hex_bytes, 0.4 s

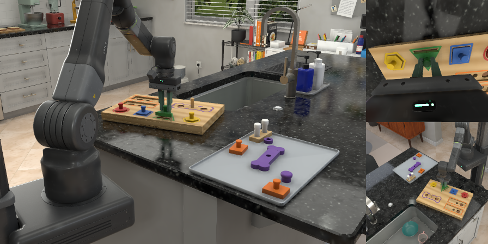R -68 458 1374, 0 100 0, -91 0 41, 18. Base. Camera 531, 0 35 94, 100 1 0

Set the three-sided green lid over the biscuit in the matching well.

7FA8118288057F87F1FF4800800800
